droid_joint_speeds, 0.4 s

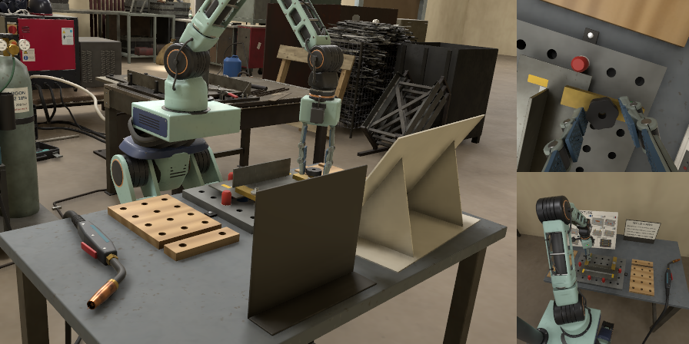R joints -22 31 -15 107 11 43 59, 497 83 87, 0 0 -100, 85 53 0, 48. Torso joints 312. Base. Camera 1360 -931 488, -69 65 -31, 67 74 7

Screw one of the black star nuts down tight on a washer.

[0.38, -0.03, 0.48, 0.01, -0.36, -0.03, -1.71, 0.65, 0.000, 0.000, 0.000, 0.000]
